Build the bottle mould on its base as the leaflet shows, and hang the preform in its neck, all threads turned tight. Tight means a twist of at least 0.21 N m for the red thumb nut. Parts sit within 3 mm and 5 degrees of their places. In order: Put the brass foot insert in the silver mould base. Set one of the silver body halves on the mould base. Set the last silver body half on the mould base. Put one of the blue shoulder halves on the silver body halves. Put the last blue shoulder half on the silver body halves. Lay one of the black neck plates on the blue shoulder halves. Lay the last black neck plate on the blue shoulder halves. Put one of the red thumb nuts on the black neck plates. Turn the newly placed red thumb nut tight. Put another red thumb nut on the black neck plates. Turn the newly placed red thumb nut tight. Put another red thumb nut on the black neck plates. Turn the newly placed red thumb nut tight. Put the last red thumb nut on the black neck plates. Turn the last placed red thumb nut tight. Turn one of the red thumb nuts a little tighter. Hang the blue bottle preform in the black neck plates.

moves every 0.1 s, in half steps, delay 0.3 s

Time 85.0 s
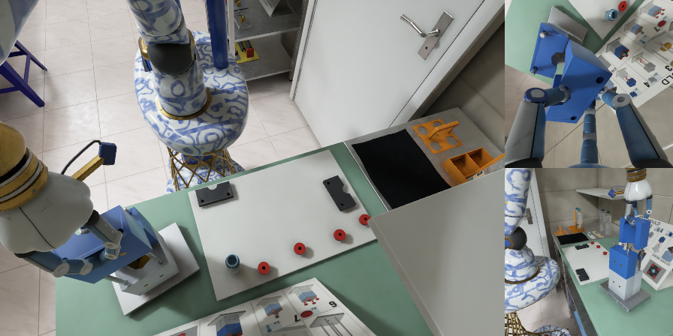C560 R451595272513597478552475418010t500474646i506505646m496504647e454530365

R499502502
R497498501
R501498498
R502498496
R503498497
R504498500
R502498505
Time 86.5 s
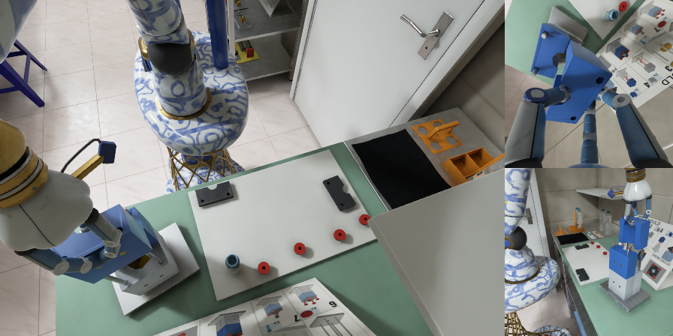C560 R451596272513597478552474418010t500474645i506505646m496505647e454530365

R501496507
R499496506
hold
R499494502
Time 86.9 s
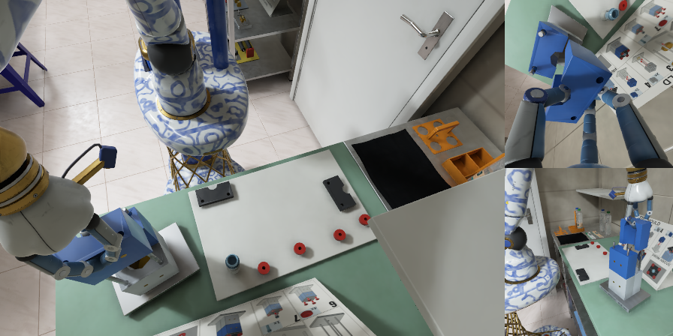C560 R451596271513597479552475418010t500474645i506505646m496504647e454530364

hold
hold
R501500503500500500500
R502506501498500499500
R500508500498500499500
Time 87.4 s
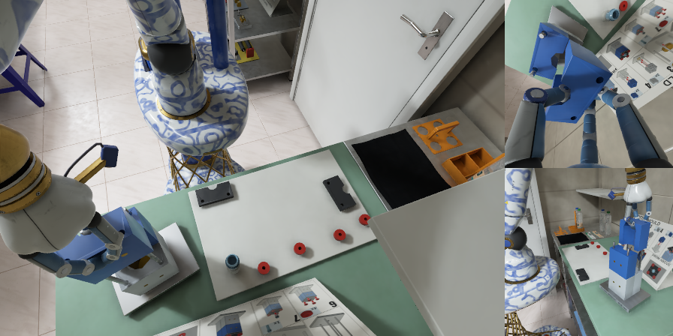C560 R451597272513597478552475418010t500474645i506505646m496504647e454530365

R499508502
hold
R500496500500500500500
hold
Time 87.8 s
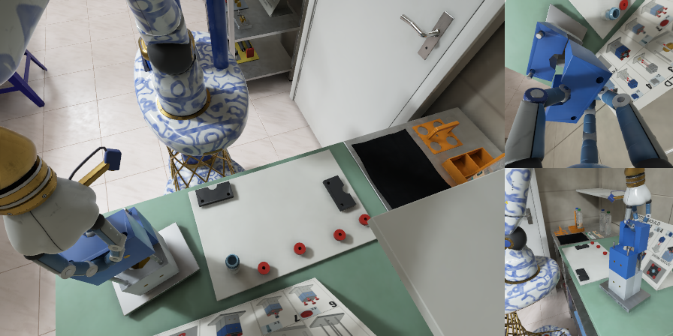C560 R451599271514596477551473418010t500474645i506505646m496504647e454530365

hold
R501510503
R501530503
R499548502
R499558502
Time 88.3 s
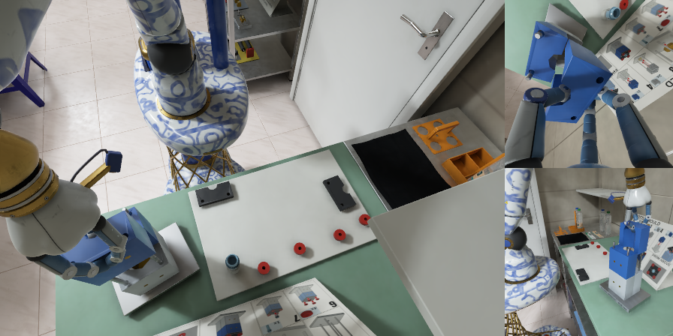C560 R451600271514596477551473418010t500474645i506504646m496504647e454530365

R499562502
R499558502
R499542502e508506486
R499526502
